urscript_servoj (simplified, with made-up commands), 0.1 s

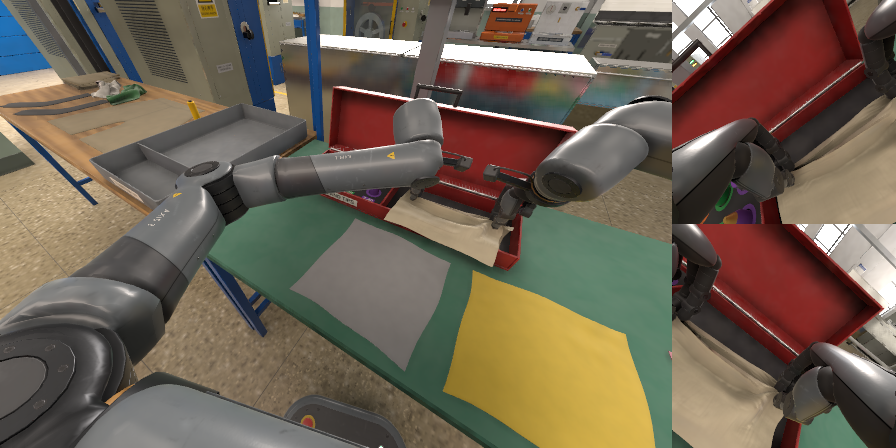R joints 90 88 -80 112 -107 71 -114, 552 -239 73, -1 0 -100, 95 -30 -1, 0, tips 18 40 122, 24 56 124, 6 56 124, -14 43 57. L joints 76 34 -62 99 52 -80 62, 614 -64 71, -1 0 -100, -96 28 1, 0, tips 16 -37 123, 24 -52 124, 6 -51 124, -14 -43 57. Torso joints 463. Base. Head 14 46. Camera 128 20 420, 68 17 -72, 25 -97 0
right: servoj([1.5660, 1.5374, -1.3976, 1.9576, -1.8647, 1.2338, -1.9856])
right: rq_move(255)
right: set_thumb([0.018, 0.040, 0.122])
right: set_index([0.024, 0.056, 0.124])
right: set_middle([0.006, 0.056, 0.124])
right: set_ring([-0.014, 0.043, 0.057])
left: servoj([1.3271, 0.5899, -1.0786, 1.7257, 0.9000, -1.4040, 1.0748])
left: rq_move(255)
left: set_thumb([0.016, -0.037, 0.123])
left: set_index([0.024, -0.052, 0.124])
left: set_middle([0.006, -0.051, 0.124])
left: set_ring([-0.014, -0.043, 0.057])
set_torso([0.463])
set_base([0.000, 0.000, 0.0000])
set_head([0.2490, 0.7980])

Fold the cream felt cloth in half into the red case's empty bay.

right: servoj([1.5976, 1.5131, -1.4601, 1.9086, -1.8682, 1.1932, -1.9972])
right: set_thumb([0.023, 0.073, 0.104])
right: set_index([0.022, 0.037, 0.115])
right: set_middle([0.006, 0.040, 0.114])
right: set_ring([-0.013, 0.042, 0.057])
left: servoj([1.3468, 0.5697, -1.1079, 1.6628, 0.9037, -1.3605, 1.0613])
left: set_thumb([0.023, -0.075, 0.103])
left: set_index([0.022, -0.033, 0.115])
left: set_middle([0.006, -0.033, 0.113])
left: set_ring([-0.013, -0.043, 0.057])
set_torso([0.462])
set_base([0.000, 0.000, -0.0003])
